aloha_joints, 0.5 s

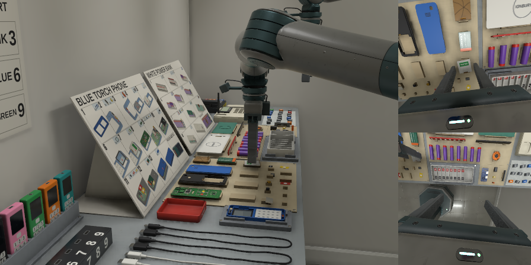R joints -10 126 18 115 125 -81 31, 451 -435 233, 0 0 -100, 0 -100 0, 128. L joints 105 -6 -109 79 -71 74 -92, 575 -155 34, 0 0 -100, 15 -99 0, 56. Torso joints 619. Base. Camera 357 997 412, 30 -92 -26, -95 -31 -1
[1.830, -0.106, -1.896, 1.376, -1.244, 1.284, -1.601, 0.44, -0.173, 2.195, 0.321, 1.999, 2.174, -1.411, 0.537, 1.00, 0.619, 0.000, 0.000, 0.000]

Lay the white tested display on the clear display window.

[1.820, -0.110, -1.908, 1.369, -1.248, 1.274, -1.554, 0.44, -0.173, 2.195, 0.321, 1.999, 2.174, -1.411, 0.536, 1.00, 0.619, 0.000, 0.000, 0.000]
